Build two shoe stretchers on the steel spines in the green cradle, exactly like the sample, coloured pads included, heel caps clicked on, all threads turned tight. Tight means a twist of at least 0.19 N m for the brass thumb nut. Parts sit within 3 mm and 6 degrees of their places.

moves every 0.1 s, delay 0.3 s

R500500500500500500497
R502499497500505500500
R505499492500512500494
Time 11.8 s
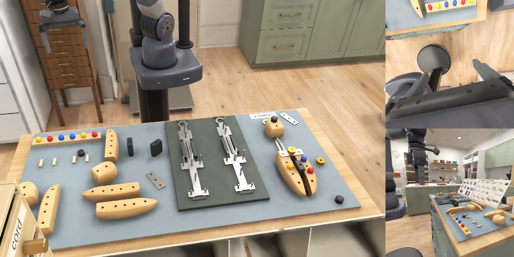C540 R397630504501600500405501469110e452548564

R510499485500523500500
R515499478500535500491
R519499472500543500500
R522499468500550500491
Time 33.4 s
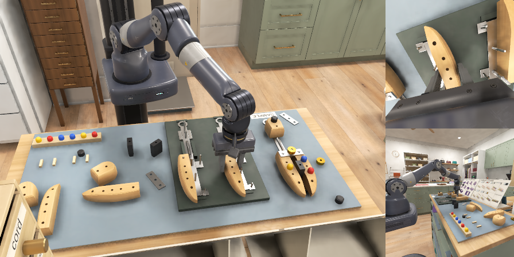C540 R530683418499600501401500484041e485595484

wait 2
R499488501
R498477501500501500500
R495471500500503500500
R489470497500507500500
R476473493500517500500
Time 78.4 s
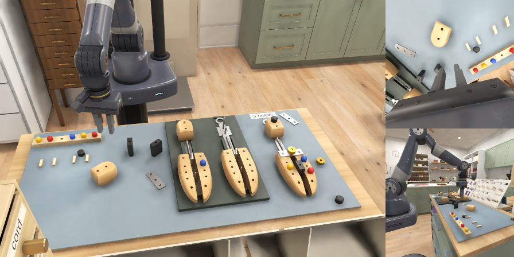C540 R434661436500600500402500517024e437556508

R438502515500514500500
R438508515501514500500
R441515515501513501500
R448524513500512501500
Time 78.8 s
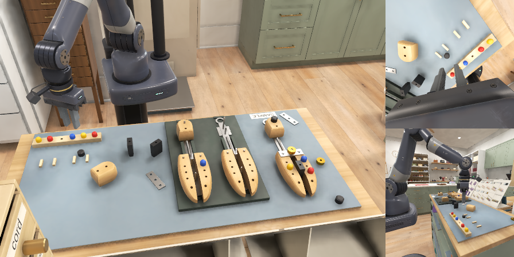C540 R404662444501600500408501540024e425556511

R458530510500509501500
R475527506500505501500
R489521503500503501500
R498511501
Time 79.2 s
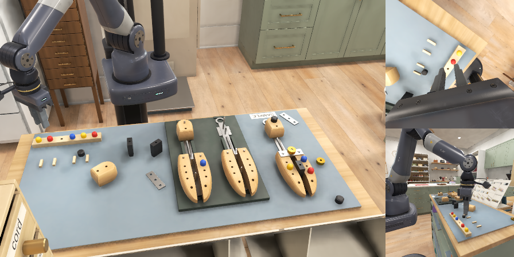C540 R382668449501600500417501555024e416559509

hold
R500500500
hold
hold
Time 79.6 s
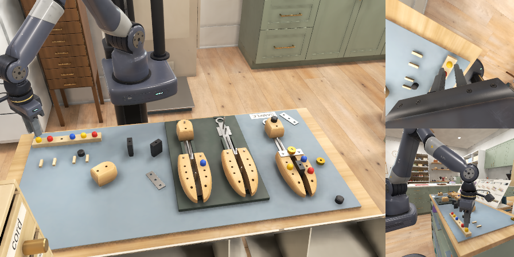C540 R375677451500600500420500560024e410563505

hold
hold
hold
R502500500
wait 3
R501507501
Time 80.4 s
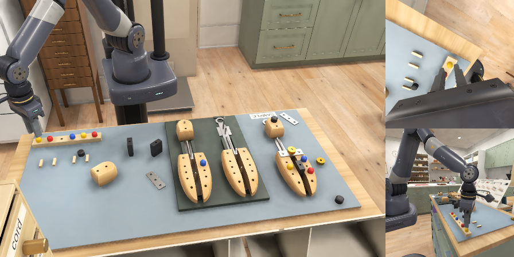C540 R375678451500600500420500560024e410563505

R501515501
R500518501
R500516500
R500509501
hold
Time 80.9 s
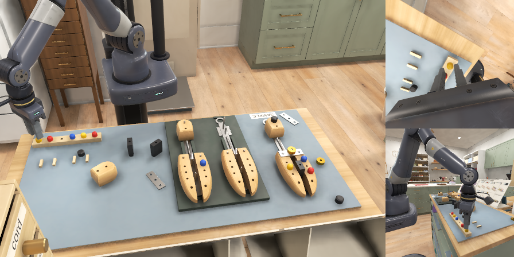C540 R376681451500600500420500560024e410564504

hold
R501499500500500500487
hold
hold
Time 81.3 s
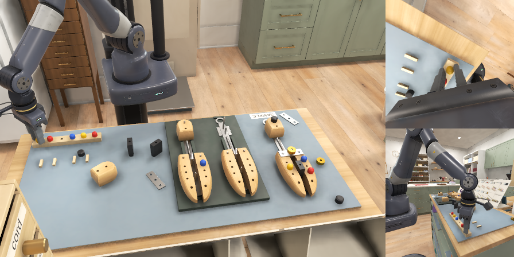C540 R375685451500600500420500560024e408566502

R500500501
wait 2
R500490501
R501479500
R503469499500499500500
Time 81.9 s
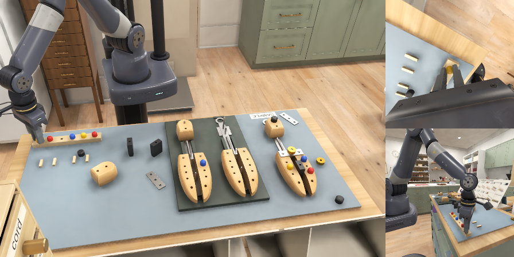C540 R376685451500600500420500560017e408566502

R509465498500498500500
R523465493500494500500
R537470488500491500500
R549476484500488500500
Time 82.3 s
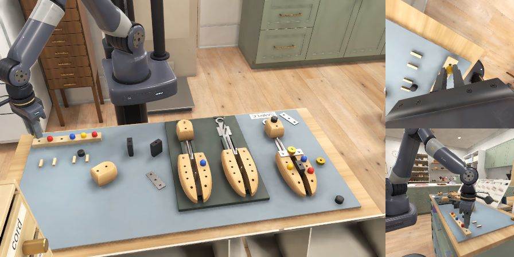C540 R376675451500600500419500559017e412561507

R556484483500486499500
R558492482500486499500
R558497481500486499500
R558499481500485500500
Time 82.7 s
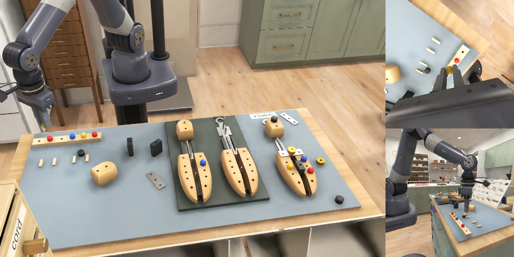C540 R394664445500600500411500546017e423557510

R559500481500485500500
R558500481500485499500
R559500481500485499500
R558499481499486499500
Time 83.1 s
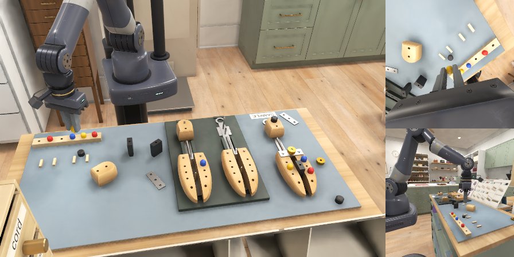C540 R416662437500600501404499528017e431557507

R558499481499486499500
R558499481500485499500
R558500481500485500500
R559500481500485500500
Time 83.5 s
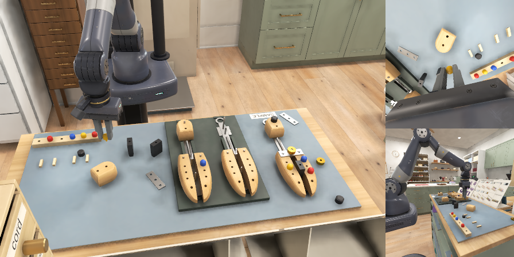C540 R445662427500600500400500504017e443561500

R558499481500486499500
R557500481499486499500
R556503482499486499500
R548511485500488500500
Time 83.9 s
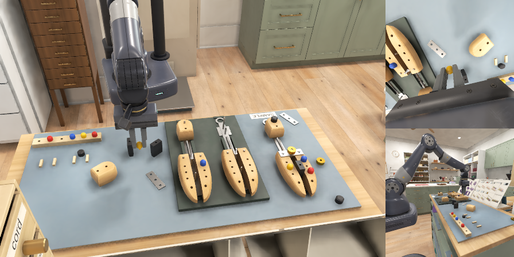C540 R467662420499600501401499484017e452566494

R539518487500490500500
R524520492499494499500
R509517497499497499500
R501509500
